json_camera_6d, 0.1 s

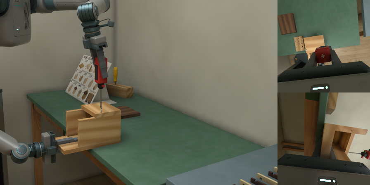R -266 223 1494, 85 -10 51, 3 -97 -25, 18. L -156 -78 1398, 17 92 35, 54 21 -82, 42. Base. Camera 599, 3 -97 -25
{"right": {"position": [-0.266, 0.223, 1.494], "rotation": [-0.521, -0.225, 0.823, 0.030, -0.969, -0.246], "gripper": 0.018}, "left": {"position": [-0.156, -0.078, 1.398], "rotation": [0.823, -0.330, 0.462, 0.541, 0.208, -0.815], "gripper": 0.042}, "base": [0.000, 0.000, 0.000]}

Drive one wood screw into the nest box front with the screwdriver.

{"right": {"position": [-0.264, 0.220, 1.493], "rotation": [-0.529, -0.219, 0.820, 0.022, -0.969, -0.245], "gripper": 0.000}, "left": {"position": [-0.154, -0.066, 1.404], "rotation": [0.823, -0.338, 0.457, 0.541, 0.221, -0.811], "gripper": 0.031}, "base": [0.000, 0.000, 0.000]}
